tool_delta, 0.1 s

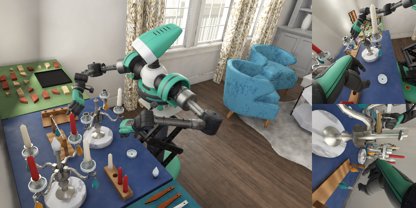R -404 714 976, -54 69 -48, 69 4 -72, 15, tips 15 26 124, 15 68 125, 7 44 74, -10 40 66, -21 40 60. L -59 682 812, 9 95 30, 91 4 -40, 17, tips 15 -24 124, 15 -69 126, 6 -43 74, -10 -40 66, -21 -39 60. Base. Camera 891, 5 52 85, 100 -9 0

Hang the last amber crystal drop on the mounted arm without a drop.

R509517529479485486501t500500501i500500500m500500500l500500500 L500500500500500500501t500500500i500500500m500500500l500500499 B500500500
